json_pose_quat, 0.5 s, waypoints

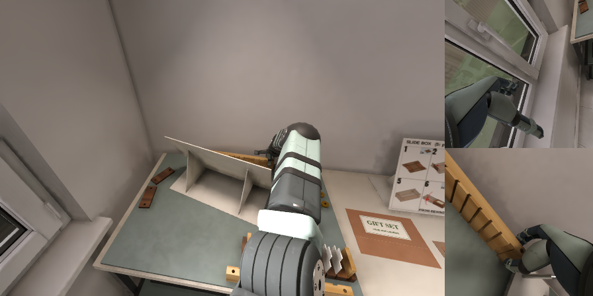R 241 -808 60, 0 0 -100, 35 -94 0, 34, tips 13 16 104, 20 63 106, 6 63 105, -9 34 55. L 390 341 351, -1 0 -100, -97 25 1, 81, tips 13 10 103, 18 -89 104, 3 -89 105, -11 -90 102. Base. Head -61 38. Camera 95 -78 694, 39 -69 -61, -87 -49 0
{"right": {"position": [0.241, -0.808, 0.060], "rotation": [0.002, -0.985, -0.175, 0.000], "gripper": 0.034, "thumb": [0.013, 0.016, 0.104], "index": [0.020, 0.063, 0.106], "middle": [0.006, 0.063, 0.105], "ring": [-0.009, 0.034, 0.055]}, "left": {"position": [0.390, 0.341, 0.351], "rotation": [0.002, 0.614, -0.789, -0.004], "gripper": 0.081, "thumb": [0.013, 0.010, 0.103], "index": [0.018, -0.089, 0.104], "middle": [0.003, -0.089, 0.105], "ring": [-0.011, -0.090, 0.102]}, "base": [0.000, 0.000, 0.000], "head": [-1.057, 0.658]}

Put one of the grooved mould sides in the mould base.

{"right": {"position": [0.252, -0.804, 0.079]}, "left": {"position": [0.390, 0.342, 0.351]}, "head": [-1.048, 0.658]}
